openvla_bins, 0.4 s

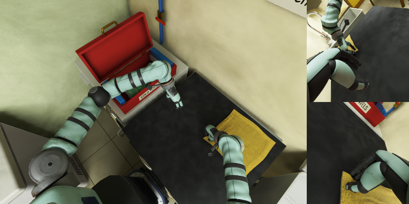R 281 170 816, 8 45 89, -27 -85 45, 15, tips 12 14 104, 18 41 105, 4 41 106. L 100 8 787, 7 43 90, -68 -64 36, 38, tips 12 -14 104, 18 -65 105, 3 -65 105. Base. Camera 1693, -7 -43 -90

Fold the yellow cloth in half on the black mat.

128 128 128 128 128 128 0 129 144 125 127 122 125 128 125 125 128 128 128 128 128 128 118 128 128 128 128 128 128 128 128 128 128 128 128
